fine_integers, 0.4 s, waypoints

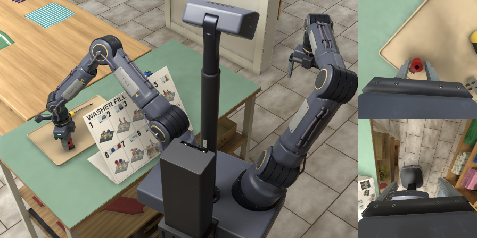R 418 -152 364, 0 0 -100, 0 -100 0, 110. L -25 652 29, 1 0 -100, 89 46 1, 42. Base. Camera -909 -441 1383, 62 39 -68, 51 -86 -2
41791,-15185,36414,31403,-2,-30,11000,-2479,65239,2927,16228,26854,85,4188,0,0,0

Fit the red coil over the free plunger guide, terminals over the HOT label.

41767,-15185,36424,31414,-1,-18,11000,-2446,65241,2860,16228,26857,82,188,-2,7,-3
